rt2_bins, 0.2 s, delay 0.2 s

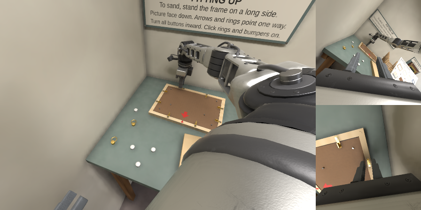R 433 -621 43, 0 0 -100, 33 -94 0, 19. L 283 18 151, 36 -93 0, -78 -30 55, 49. Base. Head -47 46. Camera 95 -59 540, 47 -51 -72, -73 -68 0

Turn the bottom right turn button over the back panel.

0 128 128 127 128 128 133 245 128 128 128 128 128 128 142 128 128 128 128 128
